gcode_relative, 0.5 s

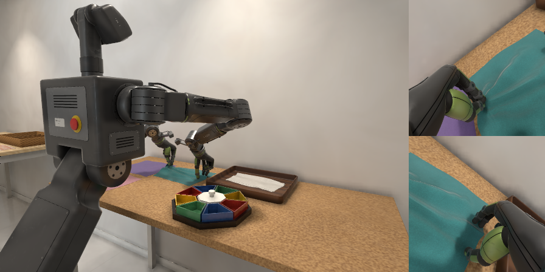R 536 -74 23, 1 5 -100, 100 1 1, 48, tips 15 15 124, 24 79 126, 6 78 125, -10 40 66, -22 39 59. L 539 121 53, 2 -6 -100, -100 1 -2, 0, tips 16 -37 123, 22 -44 123, 6 -46 125, -10 -43 56, -22 -41 51. Base. Camera -447 -692 386, 84 52 -14, 52 -85 1

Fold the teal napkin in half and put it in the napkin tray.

T1 G91 G1 X0.0 Y0.4 Z-5.5
